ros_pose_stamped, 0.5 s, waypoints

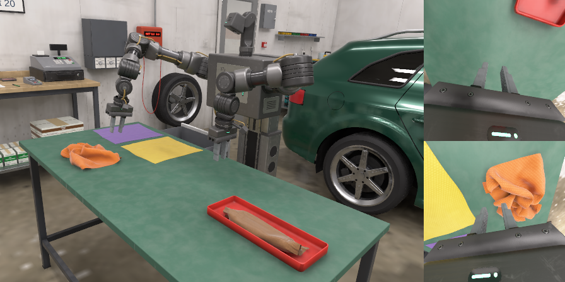R 597 -272 941, 16 -13 -98, 99 -2 16, 31. L 444 259 942, 0 -8 -100, 100 2 0, 29. Base. Camera 1283 1091 1389, -66 -69 -31, -73 68 5
right_pose: {position: {x: 0.5974, y: -0.2724, z: 0.9407}, orientation: {x: 0.716, y: 0.691, z: 0.012, w: 0.100}}
right_gripper: {position: 0.0309}
left_pose: {position: {x: 0.4445, y: 0.2595, z: 0.9418}, orientation: {x: 0.699, y: 0.713, z: -0.031, w: 0.029}}
left_gripper: {position: 0.0286}
base: {forward: 0.0000, left: 0.0000, turn_left: 0.000}

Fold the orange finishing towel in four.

right_pose: {position: {x: 0.6088, y: -0.2687, z: 0.8899}, orientation: {x: 0.836, y: 0.548, z: 0.004, w: 0.027}}
right_gripper: {position: 0.0317}
left_pose: {position: {x: 0.4447, y: 0.2594, z: 0.9417}, orientation: {x: 0.700, y: 0.713, z: -0.031, w: 0.029}}
